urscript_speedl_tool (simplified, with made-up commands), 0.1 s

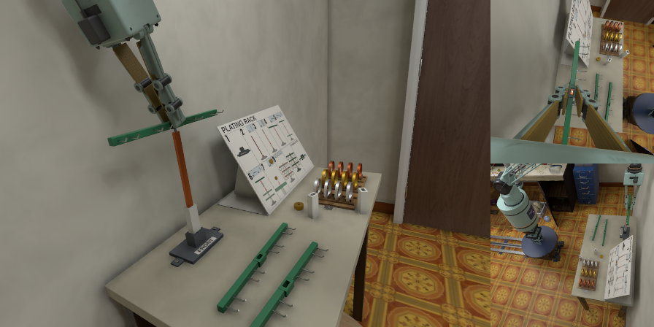R -167 67 552, 21 93 31, 85 -1 -53, 17. Camera 404, -3 33 94, 99 10 0

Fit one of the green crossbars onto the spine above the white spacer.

speedl(in_tool([-0.013, -0.003, 0.035, 0.00, 0.00, 0.00]), a=5)
rq_move(255)
